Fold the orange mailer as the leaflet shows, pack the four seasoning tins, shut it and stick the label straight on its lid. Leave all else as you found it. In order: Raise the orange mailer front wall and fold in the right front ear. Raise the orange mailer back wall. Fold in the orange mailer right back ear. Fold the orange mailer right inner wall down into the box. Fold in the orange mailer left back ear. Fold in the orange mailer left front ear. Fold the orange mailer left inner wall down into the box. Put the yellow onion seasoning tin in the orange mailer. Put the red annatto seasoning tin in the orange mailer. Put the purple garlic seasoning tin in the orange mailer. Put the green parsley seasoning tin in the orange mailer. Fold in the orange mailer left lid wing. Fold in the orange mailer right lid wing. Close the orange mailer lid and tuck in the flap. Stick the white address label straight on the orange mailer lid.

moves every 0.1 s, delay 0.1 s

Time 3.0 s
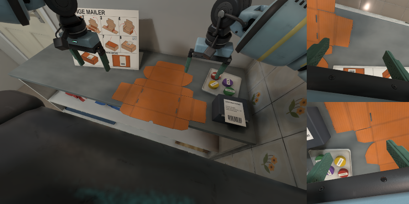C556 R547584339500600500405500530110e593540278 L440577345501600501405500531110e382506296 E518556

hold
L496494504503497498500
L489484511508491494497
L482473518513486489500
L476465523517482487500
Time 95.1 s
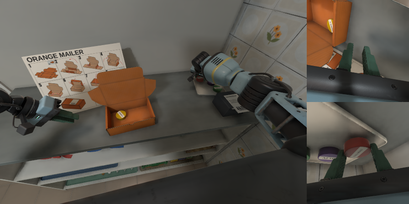C548 R578618409536582545422500563050e583561312 L420599315547584527419553477020e360563231 E488548

R467484465495489502500
R461489460494488502500
R459493458493487502500
R458493457492487503500e511496495
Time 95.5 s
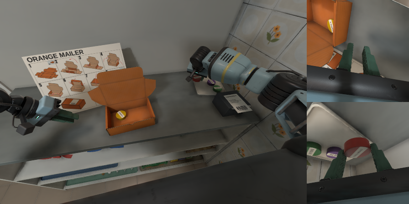C548 R562610393526586544412502548050e597558307 L420599315547584527419553477020e360563231 E488548

R457492456492487503500e507495497
R458492457493487502500e503497499
R458493456493487502500e500499501
R457492456493486503500e496498502
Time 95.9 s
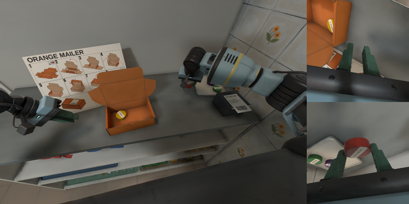C548 R546607376515591540405502531050e599557307 L420600315547584527419553477020e360563231 E488548

R456492457493486503500e491499504
R455492459493487502500e486499507
R452495464494487501500e478501510
R447496472496487501500e468501512
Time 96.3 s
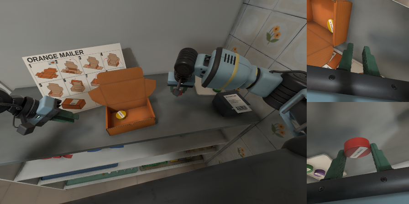C548 R527603358505594533401501511050e596556308 L420600315547584527419553477020e360563231 E488548

R443498479498488501500e462501512
R442500483499488501500e457501511
R442500486500489500500e455501509
R442500486500489500500e453500507
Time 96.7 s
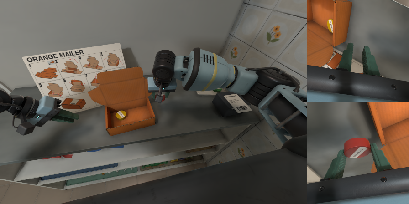C548 R503602347498596529400500492050e580557314 L420599315547584527419553477020e361563231 E488548

R444501486500489500500e454500504
R448501488501489501500e457500500
R463509492501492501500e470504498
R481519496500496500500
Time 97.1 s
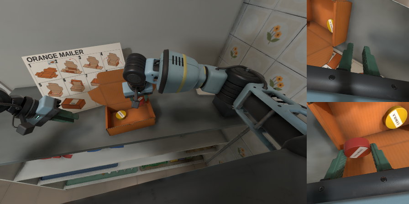C548 R479603342493596529403500476050e559557315 L420599315547584527419553477020e361563231 E488548

R493518498
hold
hold
hold
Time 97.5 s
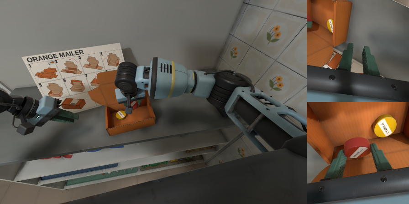C548 R473608340492596528404500472050e554559315 L420599315547584527419553477020e360563231 E488548

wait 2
R501500500
hold
R501500500
hold
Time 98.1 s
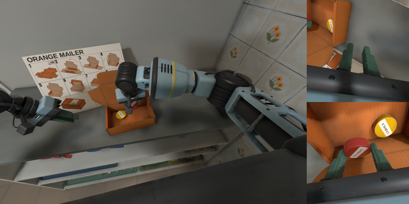C548 R474608340492596528404500472050e555559315 L420599315547584527419553477020e360563231 E488548

hold
R500515500
R501529500
R501532500
R500526501
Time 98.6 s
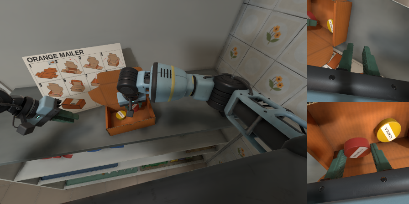C548 R474615340492596528404500472050e555563314 L420600315547584527419553477020e360563231 E488548

R500522500
R500518500500500500511
R500511500e500502500
hold
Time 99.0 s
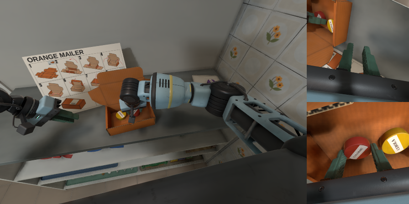C548 R474624341492595529404500472051e555568313 L420599316547584527419553477020e360563232 E488548

R500500501
R500497500
R500483500
R500465500
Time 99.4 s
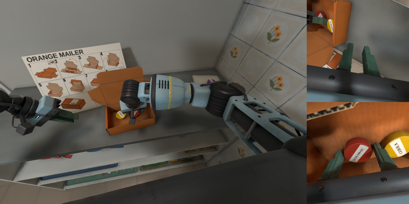C548 R474624340492596528404500473061e555566313 L420599315547584527419553477020e360563231 E488548

R504453501
R512451502500501500500e511474506
R530466506500504500500e528481504
R548486511500506500503e543493501
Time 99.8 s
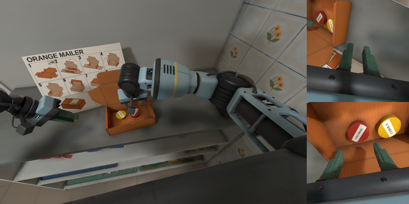C548 R477606341492596529404500473061e558559315 L420599315547584527419553477020e361563231 E488548

R558497514500506500500e551499497
R559499514500506500500e551499493
R557499513499506500500
R558499514499506500500
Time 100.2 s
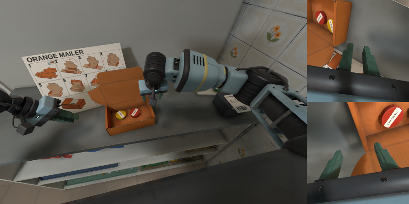C548 R503603347495595530401500483064e584557313 L420599315547584527419553477020e360563231 E488548

R557500518500506500500
R555502522501507499500
R552504527501507499500e531496486
R550505532502507500500e526495487
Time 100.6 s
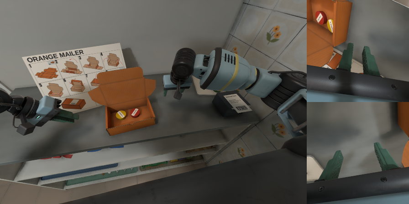C548 R525603354497595530400500491064e597557308 L420600315547584527419553477020e360563231 E488548

R549506534502507500500
R549507534502506499500
R548506534502506500500
R548506535502507500500
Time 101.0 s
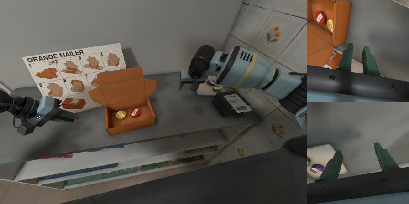C548 R549606371501595533400500503064e608556302 L420600316547584527419553477020e360563231 E488548

R549506535503507499500
R549506535503506499497e503498499
R548506534502506500500e500497501
R547505534503507500500e495500504
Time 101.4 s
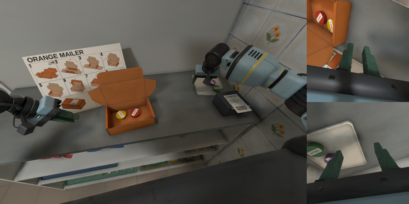C548 R569609384505594535401501511061e609556301 L420600315547584527419553477020e360563231 E488548

R545505533503507500500e490501506
R542506530502506500500e485501509
R534505525502504499500
R525503519502503499500
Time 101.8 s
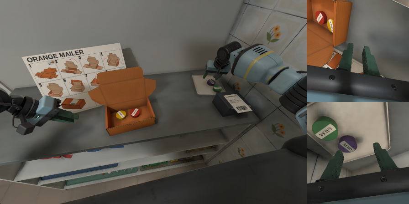C548 R589611398508593537402500521061e605556303 L420599315547584527419553477020e360563231 E488548

R513501510501502500500
hold
R499500501
hold
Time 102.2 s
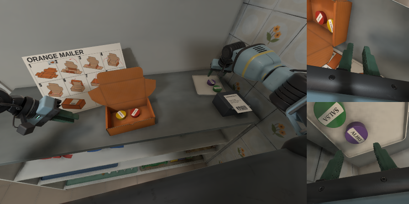C548 R596612403509592538403500524061e601556306 L420600315547584527419553477020e360563231 E488548

hold
hold
hold
R500510500
R500520500
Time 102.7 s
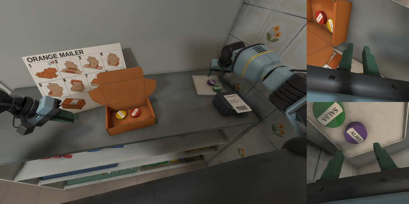C548 R596612403509592538403500524061e601556306 L420599315547584527419553477020e360563231 E488548

R500523500
R500519501
R500517500
R500515500500500500477
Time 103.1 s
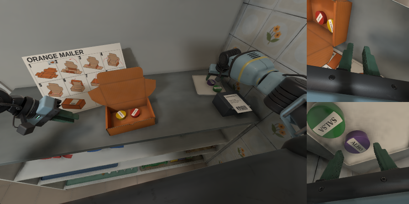C548 R596621403509592538403500524061e599560306 L420599315547584527419553477020e360563231 E488548

R500509500
hold
hold
R500498500
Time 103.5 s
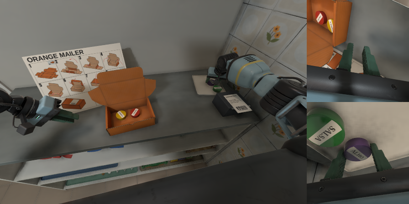C548 R596625403509592538403500524050e597562306 L420599315547584527419553477020e361563231 E488548

R499486500
R496473498
R484471488500498500500e521486492
R470477477499496500500
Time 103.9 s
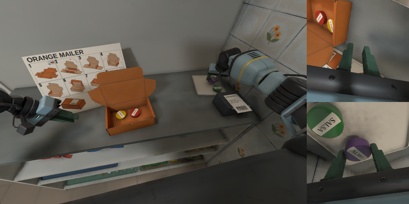C548 R594617402509592538403500524050e600560306 L420599315547584527419553477020e360563231 E488548

R460485470498494500500
R454490468497493500500
R452493467497494500500
R451493466497494501500e504497498
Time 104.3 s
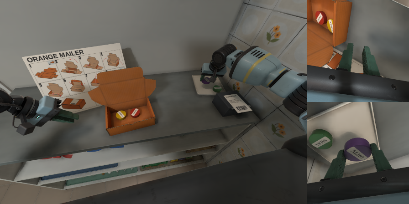C548 R576611390506593537401501515050e608557301 L420599315547584527419553477020e360563231 E488548

R452493466497493501500e501496500
R452492466497493500500e497499502
R452493466497494500500e493500505
R451494466497494501500e490500507
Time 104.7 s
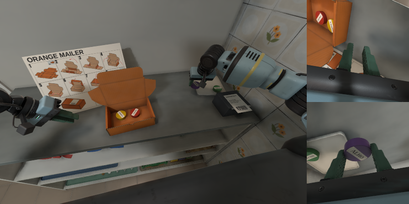C548 R555607375503594534400501505050e609556301 L420599315547584527419553477020e360563231 E488548

R451493466498493501500e486500509
R452493466498493500500e483500510
R452493467498494500500e479500512
R451494468498494500500e475500513
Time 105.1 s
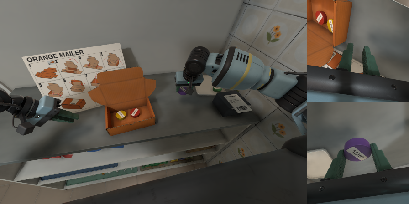C548 R534604360499595531400500496050e604556304 L420599315547584527419553477020e360563231 E488548

R450496470498494500500e470501514
R449497472499494500500e466502514
R449499474499495500500e462503513
R447500475500495500500e459503512
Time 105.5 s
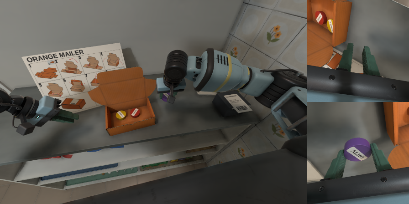C548 R512602346496596529401500487050e591556310 L420599315547584527419553477020e360563231 E488548

R447500475500495500500e456502510
R448500475500495501500e455502507
R448499475500495501500e453501504
R448501475500495500500e452501501
